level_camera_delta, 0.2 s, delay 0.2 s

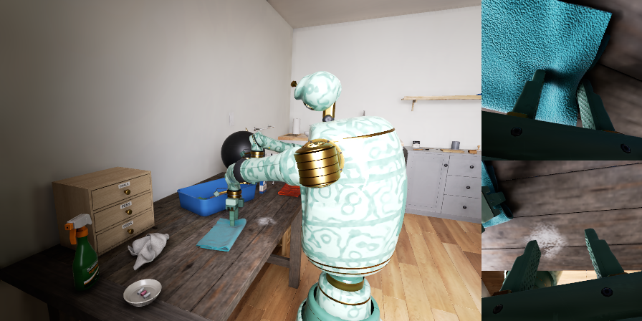R 75 367 1309, -6 99 -12, 32 13 94, 54. L -31 523 1162, -1 100 -8, 29 8 95, 40. Base. Camera 539, 0 19 98, 100 0 0

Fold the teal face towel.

R499500500 L500504499500500499499 B500500500
